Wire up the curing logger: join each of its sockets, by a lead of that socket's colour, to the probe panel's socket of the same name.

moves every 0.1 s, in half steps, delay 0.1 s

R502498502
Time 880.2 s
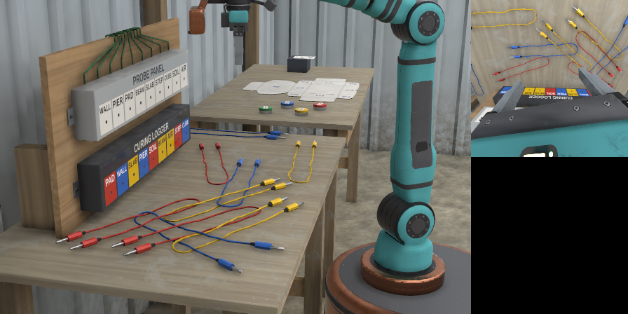C517 R499574690500600500501500400110

E501510
E503535
E506568
E509595
E510605
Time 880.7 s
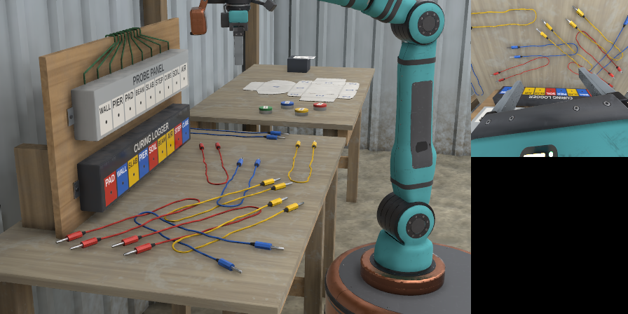C517 R499574690500600500501500400110

E509593
E506562
hold
hold
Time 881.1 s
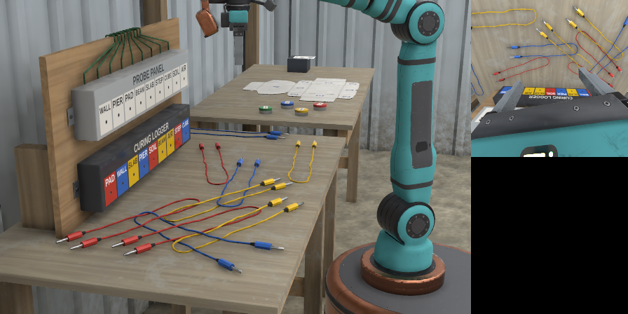C517 R499574690500600500501500400110

hold
hold
hold
hold
R498512518500506508460
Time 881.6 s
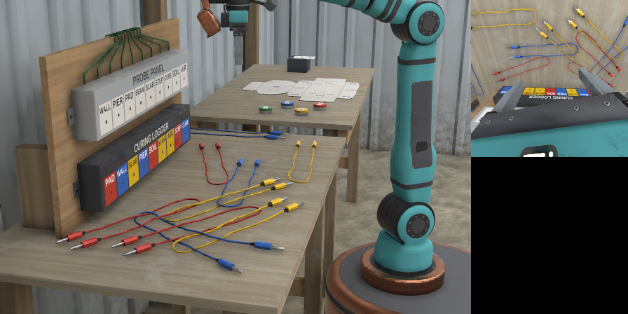C517 R499574690500600500501500400110

R494530538500514516460
R486556570502522526460
R480576594503528530470
R475594614504530534500
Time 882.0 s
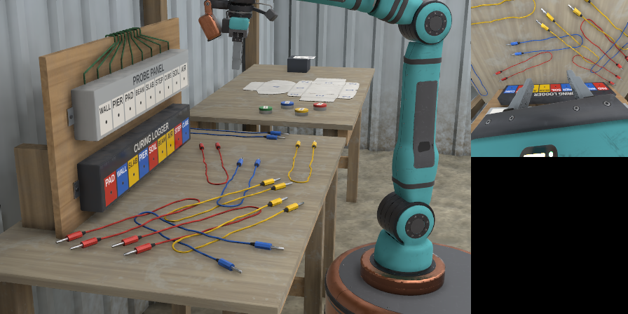C517 R497580698490600501492500400057

R472602623506532536500
R471606626509532535500
R471608628511532536500
R470608627513532536500
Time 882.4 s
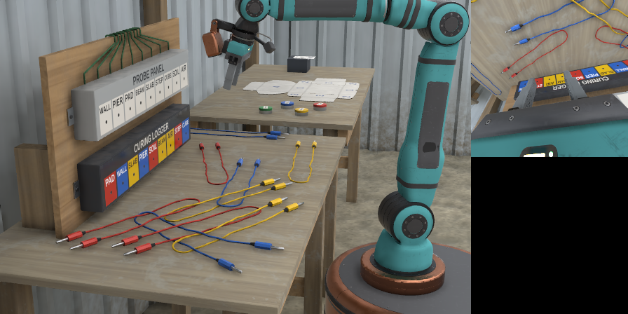C517 R491601722469595509471500404055

R472608628515532535500
R473606627516532533500
R473608628518532532500
R473608628520532533500
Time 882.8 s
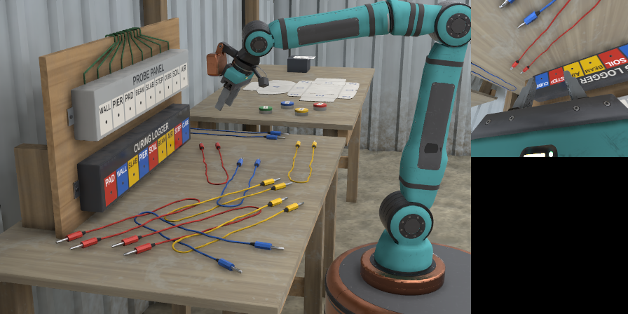C517 R486618742455587523455500411055

R473606626522532532500
R474598616520530530500
R479584601520528525500
R485562574517522520500
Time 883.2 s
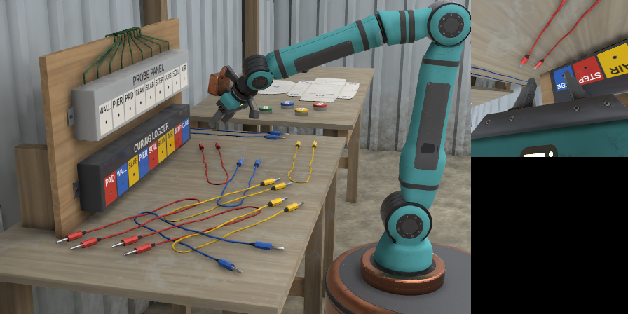C517 R481636763447574541439500421055

R491538546514516514500
R496516522508510509500
R498506510504506504500
hold
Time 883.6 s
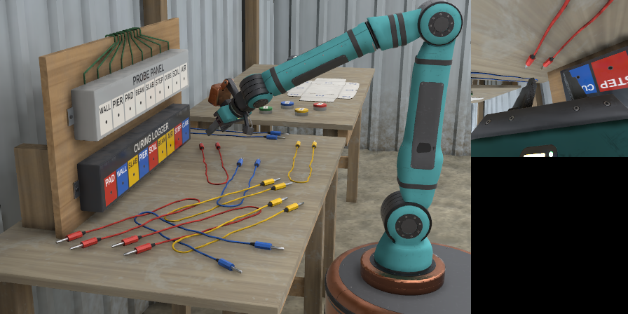C517 R479644772445566551431500427055

hold
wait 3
R504496499
R504494499
hold
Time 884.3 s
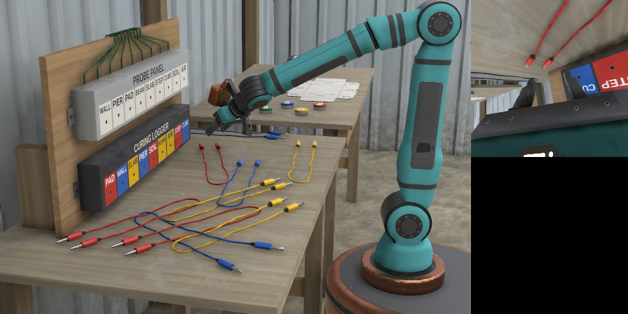C517 R479644772446566552431500428055

hold
hold
R491514508
R480530519
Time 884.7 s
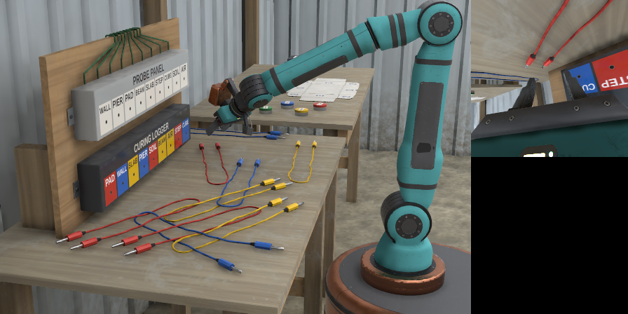C517 R479644772446566552431500428055

R464554535500498500500
R456564544
R454562547
R458552543
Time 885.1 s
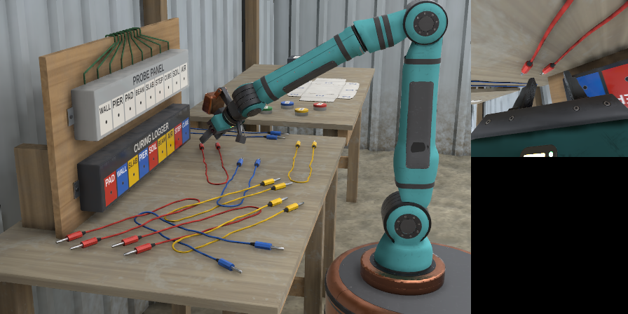C517 R472654779445566551432500427055

R466536531501500501500
R478524521
R488512511
hold
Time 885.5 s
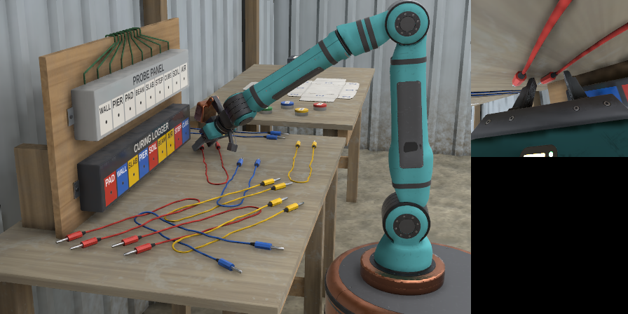C517 R467660783445565552432500427055

hold
R499500501500500500460
R499500501500500500460
R500500500500500500463
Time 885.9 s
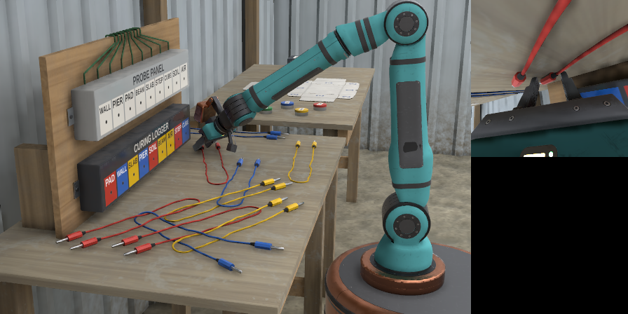C517 R467660784445565552432500427023

hold
R503500500
hold
R504496499
R510478496500498500500
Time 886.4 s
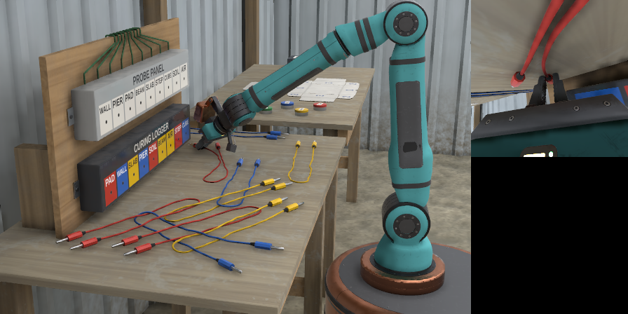C517 R466660784445565552432500427015

R522458491500494500500
R553444472500486500500
R586446449500480500500
R607460419501470502500
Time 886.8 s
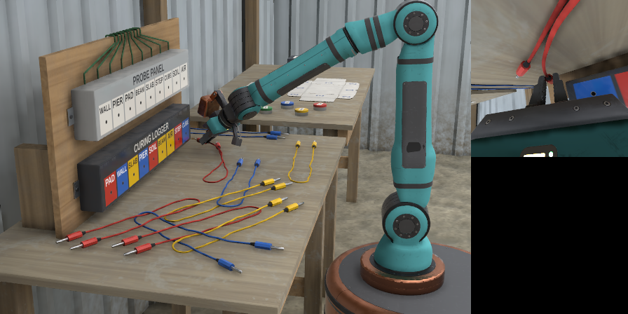C517 R474652780442565548437500423015

R604472397501464502500
R555474377500458500500
R496466366497454499500
R441466380497456499500
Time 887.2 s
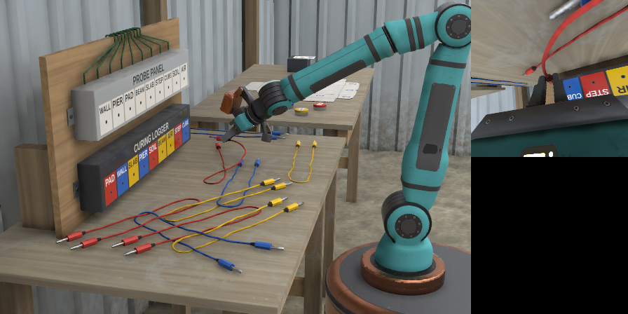C517 R486647760431565534457501410015

R416474409497462499500
R420486450498474501500
R436496479498486501500
R462498497
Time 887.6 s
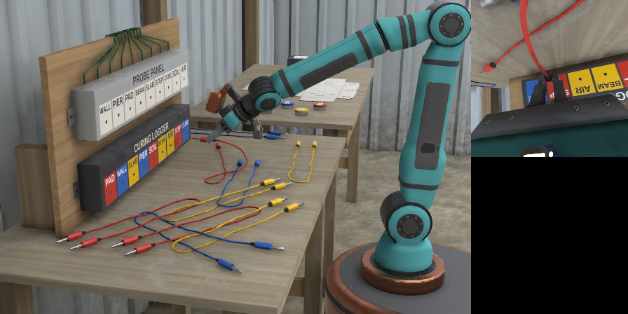C517 R472644748427565520473500404015

R482498501500498500500
hold
hold
hold
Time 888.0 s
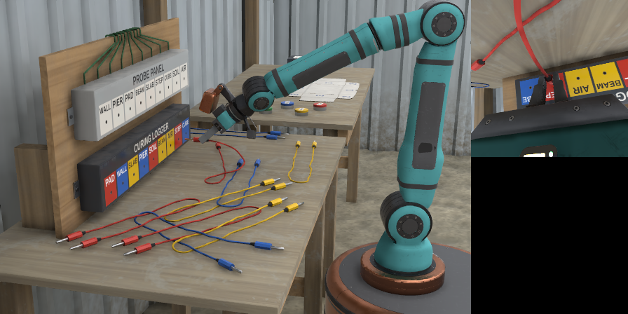C517 R470644748427565519474500403015

hold
R498500501500504500500
R492500502501506502500
R488500503501506502500
R488498503
R490498503500502500500
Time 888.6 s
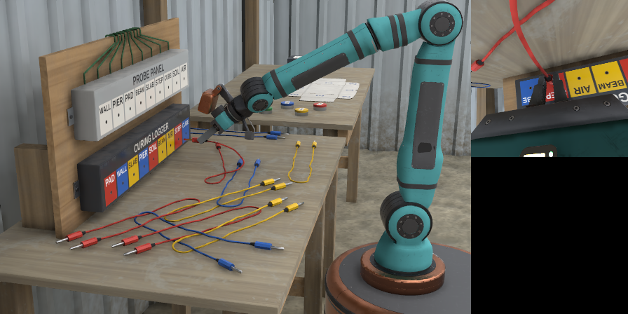C517 R469644748427565521472500404015

R490498503
R489498503
R489496503
R489496503
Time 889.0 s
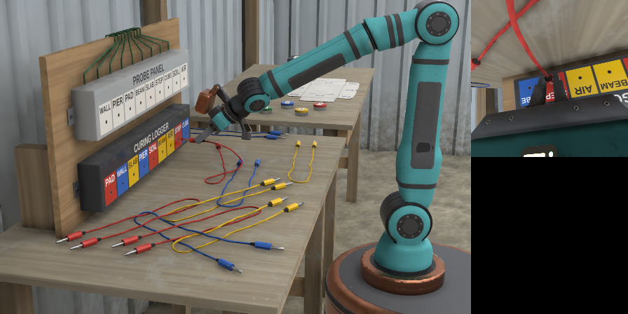C517 R466644749427565522471500404015

R490496503
R490498503
R490498503
R489498503
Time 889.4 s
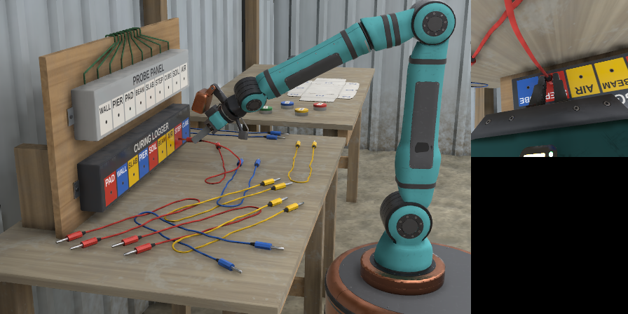C517 R464644749427565522471500404015

R489498503
R489498503
R489498505
R487498504
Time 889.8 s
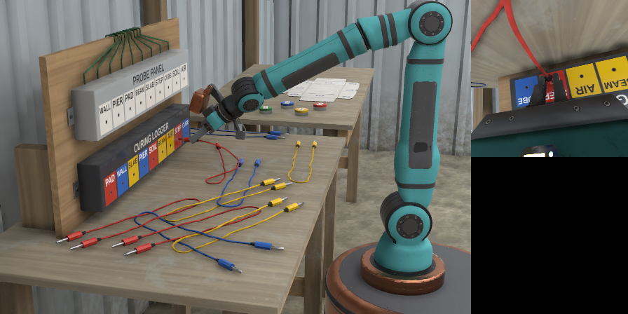C517 R462644750427565522471500404015

R485498505
R485498505
R487498506
R483500507
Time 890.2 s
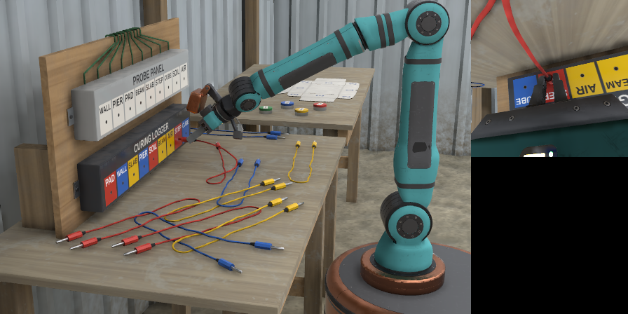C517 R460644750428565522471500404015

R481500508
R479500508
R481500508
R502498501
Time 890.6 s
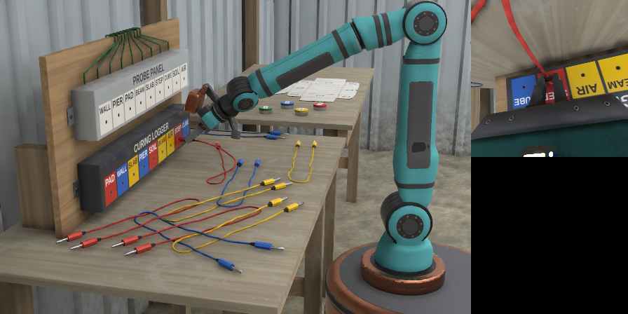C517 R459644751428566522471500404015

hold
hold
hold
hold
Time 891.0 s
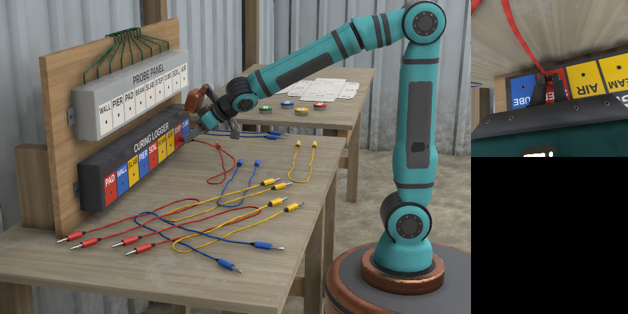C517 R458644751427565522471500404015

hold
R508498500
R510498499
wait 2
R504498501
R501498502
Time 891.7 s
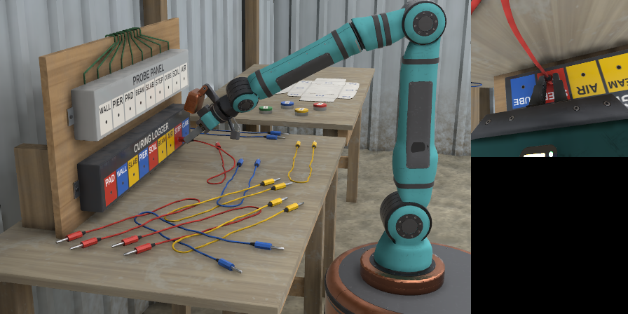C517 R458644751427565522472500404015

R497500503
R493500504
R491500505
R489500505
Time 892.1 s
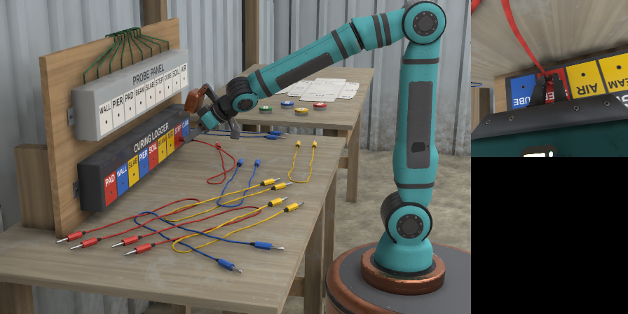C517 R458644751427565522471500404015

R485500506
R485500506
hold
R487500506
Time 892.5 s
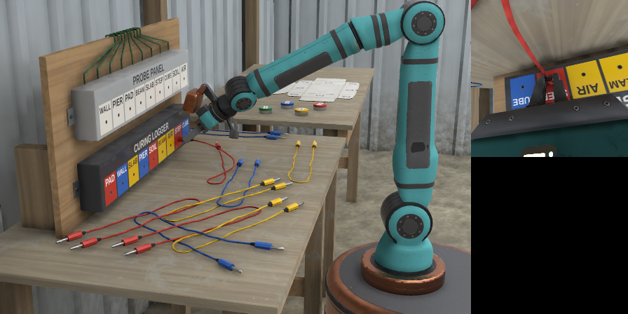C517 R458644751428566522471500404015

hold
hold
R493500504
R499500502
R502500501
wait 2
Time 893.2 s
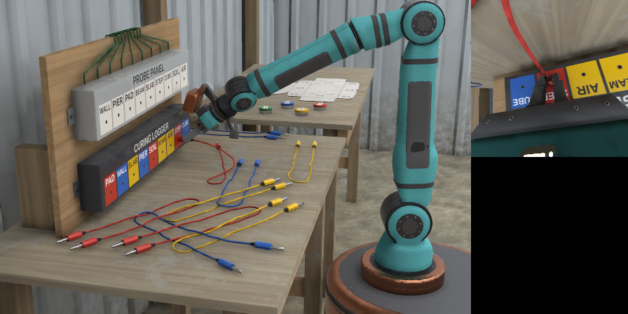C517 R458644751427565522471500404015

R502496499500500500500
hold
hold
hold
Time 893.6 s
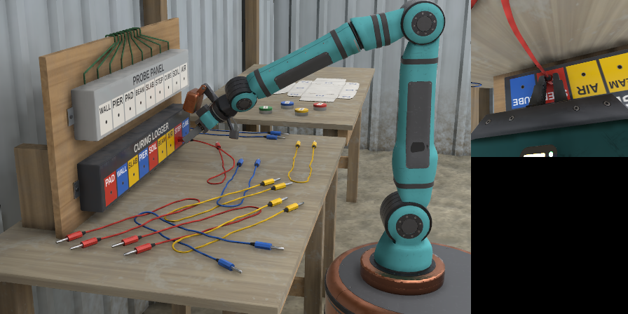C517 R458644751427565522471500404015

R502496499500500500529
hold
hold
R502498501
R504498501
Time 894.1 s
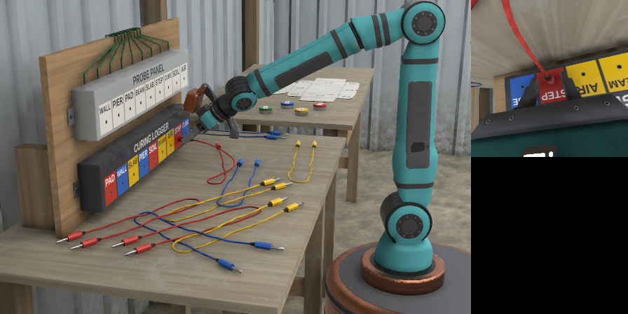C517 R458644751428565522471500404044

R512486499501504502500
R525470493500510500500
R545454482499526498500
R562444472499544496500
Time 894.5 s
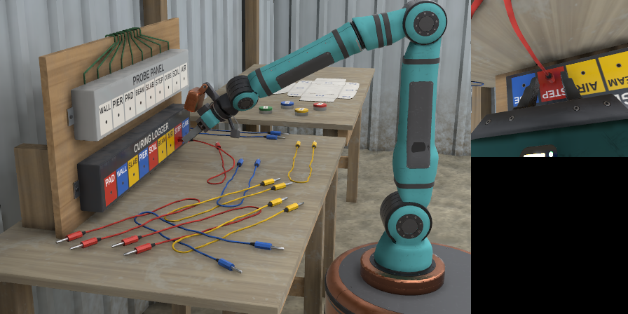C517 R459643751428565523469500405044

R576452462499566496500
R582464454498582496500
R584480449498594497500
R584488445496598495500
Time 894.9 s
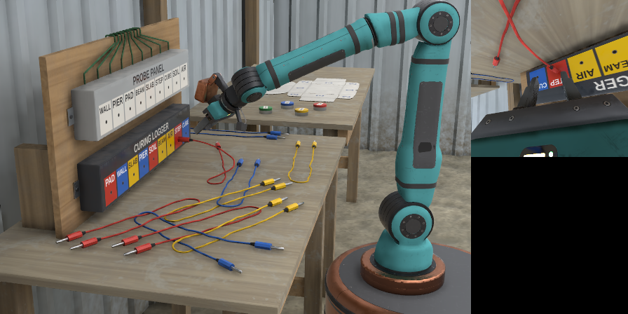C517 R471635745441567545439500421044

R586492444496598496500
R587494444493596495500
R583494448495592497500
R572494455495584496500
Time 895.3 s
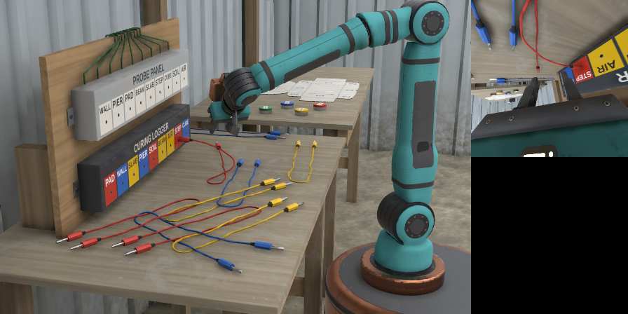C517 R488633734481570569403499475044

R555496466496566497500
R538496476496548498500
R520498487498530498500
R510498495498516498500
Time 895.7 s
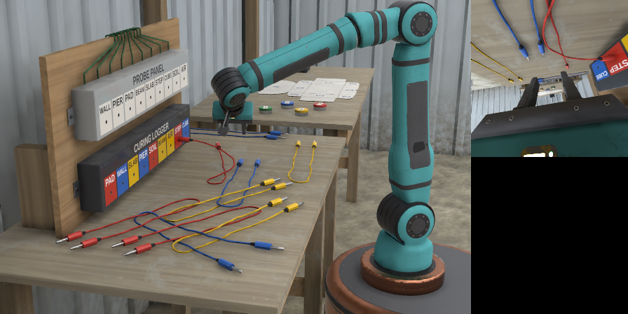C517 R497632728508571570401499513044

hold
R502498502
hold
hold
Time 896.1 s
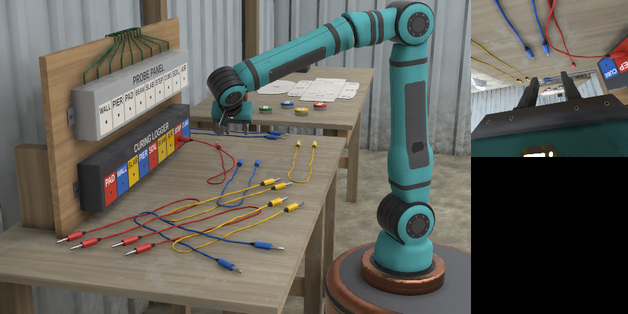C517 R497632728512572569401500517044

hold
hold
R500498502
hold
hold
R502498502
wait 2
R504520513500500500488
R507546527
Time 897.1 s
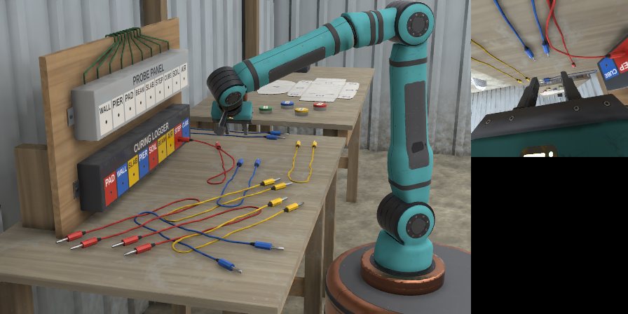C517 R497632728512572569401500517044

R509582543
R513602551
R513604549
R511592541
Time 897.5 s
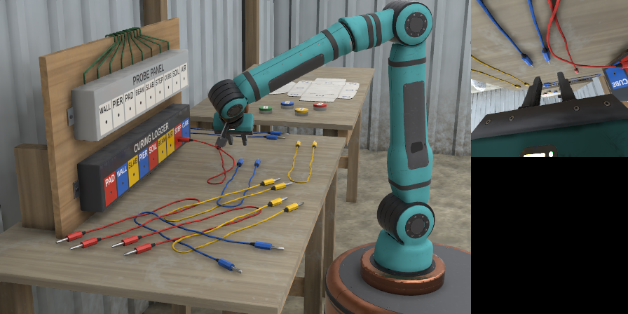C517 R499647735512572569402500517032

R507568527
R505548517
R503526508
R503512504
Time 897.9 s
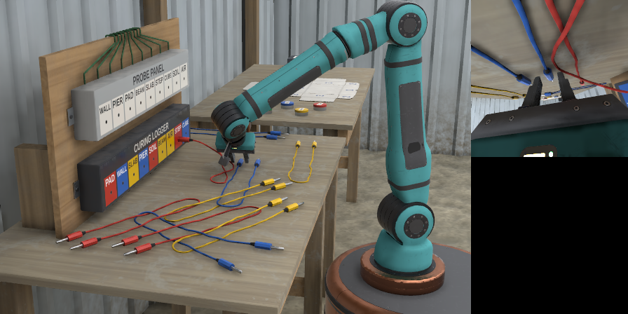C517 R500658740512572569402500517032

hold
R502504502
hold
hold
R502504502498502498475
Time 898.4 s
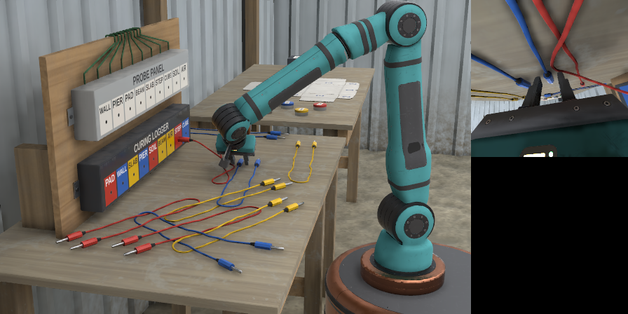C517 R500659740511571569401499517032

hold
hold
hold
R510500500
R510494498
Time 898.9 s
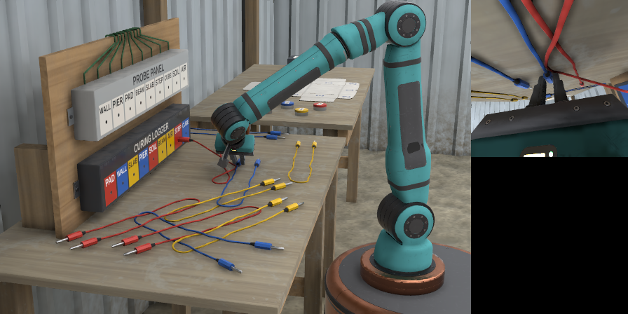C517 R499659740511572569402498517015

R507484495
R502470489
R498462488
R499462486
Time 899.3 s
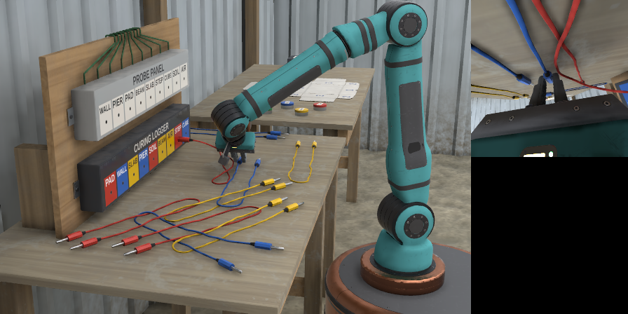C517 R500656739512572568402500518015

R500472490
R501484494
hold
hold
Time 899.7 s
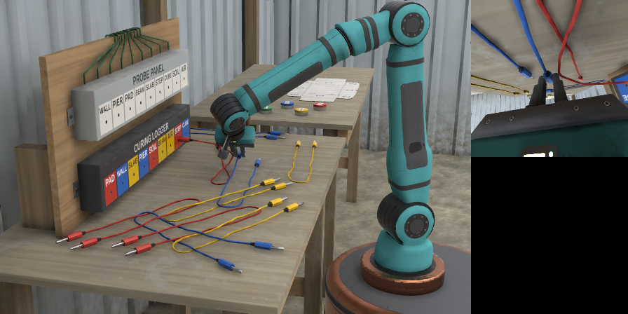C517 R499652737512572568402500518015

hold
R497476494500492500500
R489454484500480500500
R466440453500458500500
R443446419500434500500
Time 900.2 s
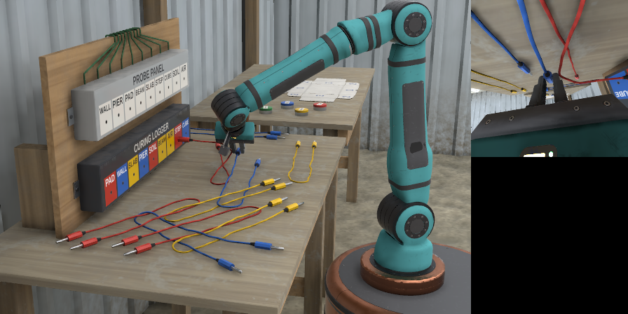C517 R497646734505572569400500507015

R418468386502416500500
R405486366502406502500
R399500357500402502500
R396504353497400501500
